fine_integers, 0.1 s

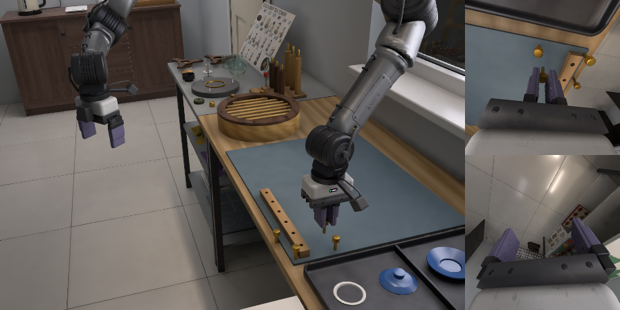R 559 -85 199, 0 0 -100, 0 100 0, 94. L 437 459 77, 0 0 -100, 77 -64 0, 14. Base. Camera 1213 772 669, -72 -51 -46, -56 83 -4
55911,-8472,19856,-1,31407,13,9400,43669,45944,7726,-28430,-13317,-77,1416,0,0,0

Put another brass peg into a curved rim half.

55815,-8516,19813,0,31413,-2,9400,38443,44024,8426,-28454,-13335,-12,0,-6,-14,1
